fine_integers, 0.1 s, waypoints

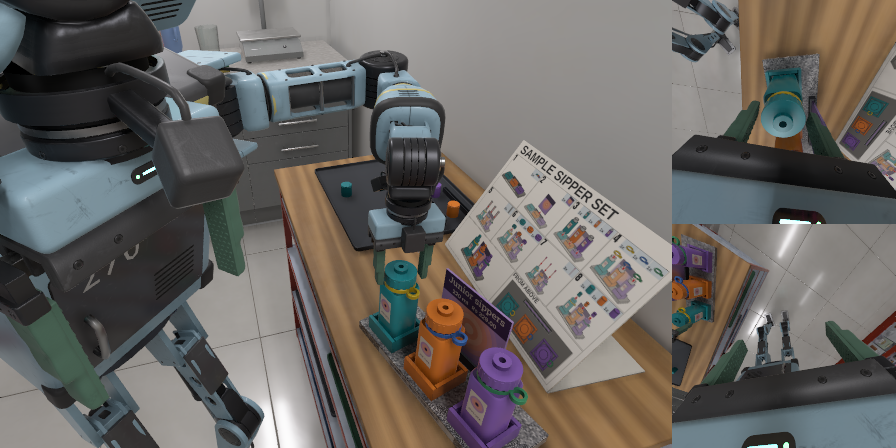R 395 -174 458, 0 0 -100, 0 -100 0, 110. L 412 240 170, 0 -2 -100, 77 64 -2, 66. Base. Camera 587 -290 658, -40 71 -57, 88 48 -2
39527,-17421,45804,-31408,-8,-26,11000,41200,23964,17020,13289,28379,-342,6604,0,0,0

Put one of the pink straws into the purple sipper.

39506,-17440,45841,-31410,2,-6,11000,41136,24074,18977,13282,28478,-307,6604,-16,8,0
